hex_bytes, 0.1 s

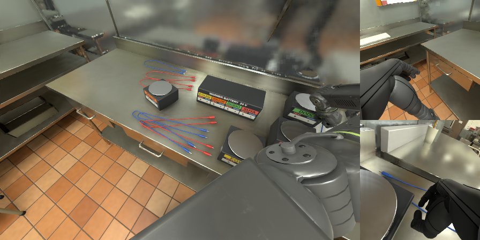R 675 490 386, 18 94 29, 85 0 -53, 2, tips 15 29 90, 15 51 92, 5 37 62, -8 34 56, -18 33 50. L -569 343 181, 33 84 43, 77 3 -64, 81, tips 13 10 103, 18 -89 104, 3 -90 105, -11 -90 102, -24 -88 86. Base. Head -30 51. Camera 555, 0 78 62, 100 0 0

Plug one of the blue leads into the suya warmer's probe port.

7F3806801800800800F8E800800800800800800800800800800800800800800800800800800800800800000800800800800800800800800800800800800800800800800800800800800
